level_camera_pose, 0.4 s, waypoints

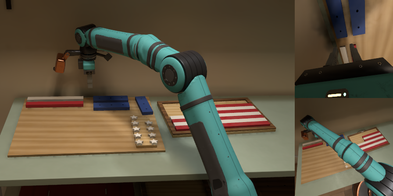R -217 716 1644, 1 99 13, 14 12 -98, 37. Camera 823, 2 43 90, 100 -5 0
R446679661501599513514512402037

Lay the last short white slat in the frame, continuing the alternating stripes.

R414685661500598521513521403037
